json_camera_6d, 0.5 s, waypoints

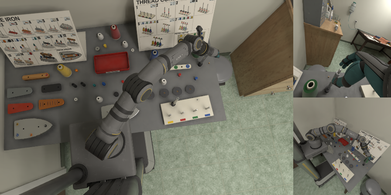R 316 -230 980, 13 -16 98, 93 36 -7, 40, tips 12 13 104, 17 66 106, 4 65 105. Base. Camera 1095, 0 -20 -98
{"arm": {"position": [0.316, -0.230, 0.980], "rotation": [0.338, -0.921, -0.195, 0.932, 0.357, -0.067], "gripper": 0.040, "thumb": [0.012, 0.013, 0.104], "index": [0.017, 0.066, 0.106], "middle": [0.004, 0.065, 0.105]}, "base": [0.000, 0.000, 0.000]}

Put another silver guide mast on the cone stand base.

{"arm": {"position": [0.316, -0.199, 1.136], "rotation": [0.337, -0.921, -0.195, 0.932, 0.356, -0.068], "gripper": 0.040, "thumb": [0.013, 0.015, 0.104], "index": [0.018, 0.064, 0.106], "middle": [0.004, 0.064, 0.105]}, "base": [0.000, 0.000, 0.000]}
